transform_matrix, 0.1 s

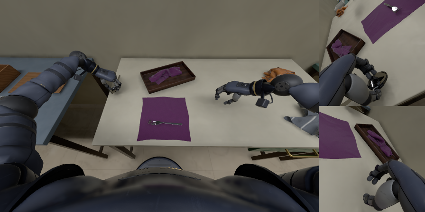R 446 -326 953, 6 6 -100, 70 71 8, 30, tips 15 24 124, 24 69 125, 6 69 125, -10 40 66, -21 39 60. L 578 287 894, 0 0 -100, 1 100 0, 33, tips 15 -21 124, 24 -70 126, 6 -67 126, -10 -43 56, -22 -42 51. Base. Head 0 57. Camera 120 0 1401, 54 0 -84, 0 -100 0
right matrix: -0.712 0.699 0.061 0.446 0.702 0.710 0.059 -0.326 -0.002 0.085 -0.996 0.953; gripper: 0.030; thumb: 0.015 0.024 0.124; index: 0.024 0.069 0.125; middle: 0.006 0.069 0.125; ring: -0.010 0.040 0.066; little: -0.021 0.039 0.060
left matrix: -1.000 0.010 0.003 0.578 0.010 1.000 -0.004 0.287 -0.003 -0.004 -1.000 0.894; gripper: 0.033; thumb: 0.015 -0.021 0.124; index: 0.024 -0.070 0.126; middle: 0.006 -0.067 0.126; ring: -0.010 -0.043 0.056; little: -0.022 -0.042 0.051
base: 0.000 0.000 0.000
head: 0.000 1.001

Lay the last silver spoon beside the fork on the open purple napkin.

right matrix: -0.712 0.699 0.061 0.445 0.702 0.710 0.059 -0.326 -0.002 0.085 -0.996 0.953; thumb: 0.015 0.025 0.124; index: 0.024 0.068 0.125
left matrix: -0.998 -0.060 0.003 0.563 -0.060 0.998 -0.004 0.280 -0.003 -0.004 -1.000 0.897; gripper: 0.018; thumb: 0.016 -0.031 0.123; index: 0.023 -0.064 0.124; middle: 0.006 -0.062 0.124; ring: -0.010 -0.042 0.056
